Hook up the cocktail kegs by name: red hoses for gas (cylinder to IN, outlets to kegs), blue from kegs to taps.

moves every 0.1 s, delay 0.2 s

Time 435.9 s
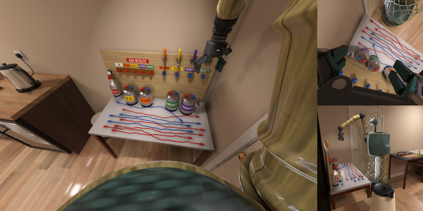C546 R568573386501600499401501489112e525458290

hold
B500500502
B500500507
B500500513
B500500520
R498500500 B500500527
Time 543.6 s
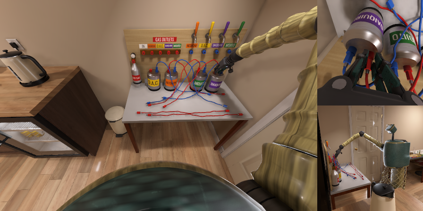C546 R629615467496581558400498496019e616507333

R498528496494499502500
R498526496
R498520497494499501500
R499512498496499501500
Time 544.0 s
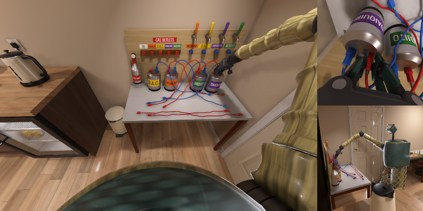C546 R630616467497580559400498496019e617507333

R499506499497500501500
R499501500498500501500
R499500500
hold
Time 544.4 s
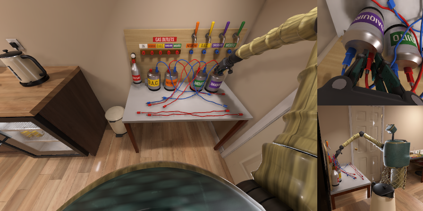C546 R629616467497580559400499497019e616506332

R499500500
hold
R499500500500500500515
hold
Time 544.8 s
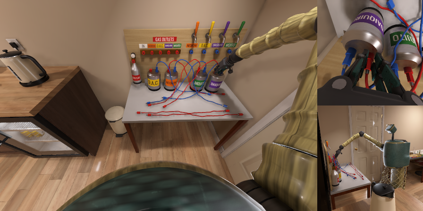C546 R629616466496581558400498497019e616506331

hold
hold
R499498498
R500491493
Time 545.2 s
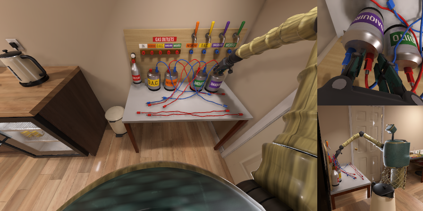C546 R629616466496581559400498497034e616506331

R498484485499500501500
R489479476497502503500
R478479470495505505500
R467484468492507506500
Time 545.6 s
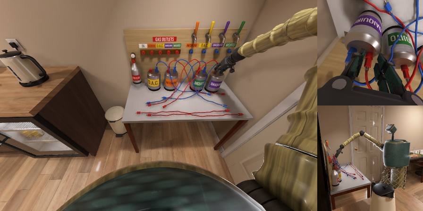C546 R629612462495582558400496497034e616503328

R458490467490508508500
R456492468490509509500
R456493467489510510500
R455494468489510510500
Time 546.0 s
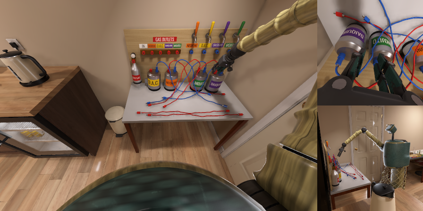C546 R614606448493587549401487509034e608489322

R454496469489509510500
R453500471489509510500
R453502473489510510503
R451506475489510510500
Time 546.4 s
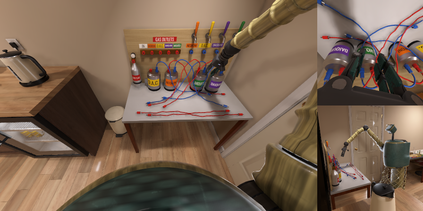C546 R593604433485592536408474528034e593478317

R450508476489510511503
R450511478489509511500
R451514481489509510500
R450517483489510510500
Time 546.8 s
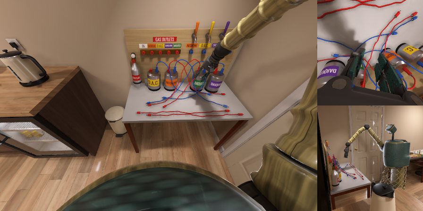C546 R575606423477594526416468544038e586475317

R450519484489509510505
R451519485490509510500
R452520485490509510500
R451519486490509510500
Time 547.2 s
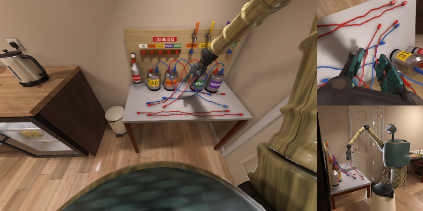C546 R551615415466593514430465563043e577477322

R451518487490509510504
R452519486490510510500
R452520486490510510500
R452520486490509510500
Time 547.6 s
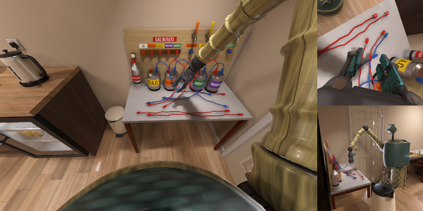C546 R530623409454589506445467577047e574482329

R451519486490509510504
R452518486491509510500
R452519486491510510500
R452520486490510510500
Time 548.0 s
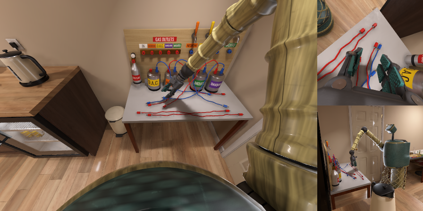C546 R512631404444583501459472587051e573487334

R452520487490510510505
R452519487491510510500
R452518487491510510500
R453519486491509511500
